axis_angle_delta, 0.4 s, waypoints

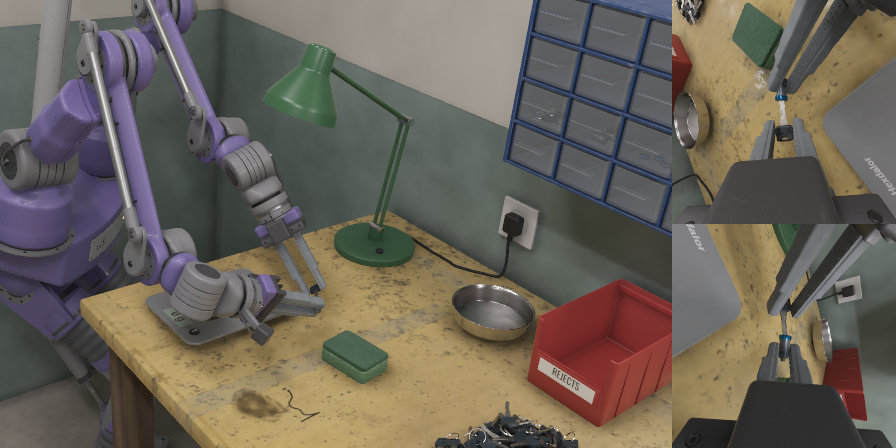R 485 -361 52, 69 60 -39, 53 -5 85, 12. L 476 -306 61, 56 -24 -79, -83 -15 -54, 20. Camera 579 -1574 824, -5 89 -45, 99 10 9

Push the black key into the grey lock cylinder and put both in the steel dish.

right position: 0.0 0.1 0.0; rotation: 0.84 -0.44 0.31 0.2; gripper: 0.0
left position: 0.2 -0.7 0.5; rotation: 0.89 0.18 -0.41 6.4; gripper: 1.1
